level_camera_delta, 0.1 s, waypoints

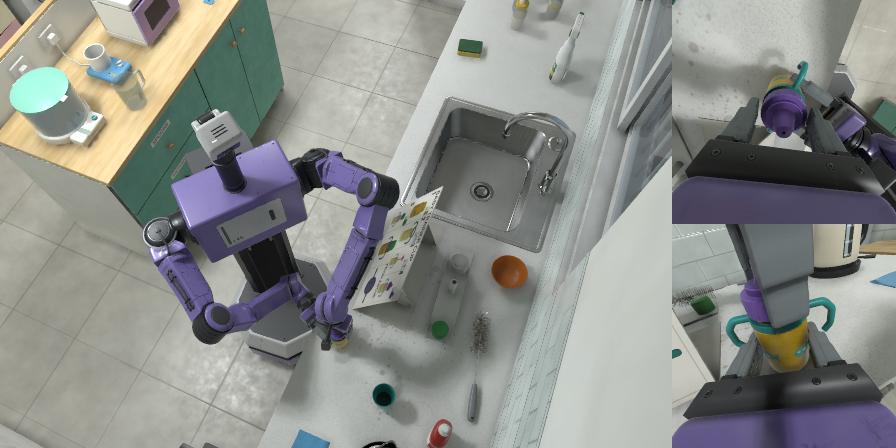R -105 1695 478, 68 21 -70, -72 0 -70, 60. L -101 1631 476, 0 100 0, -91 0 42, 68. Base. Camera 1735, -6 89 45, 100 6 0

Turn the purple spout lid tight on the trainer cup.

R500500501500500500490 L500499500500460500500 B500500500
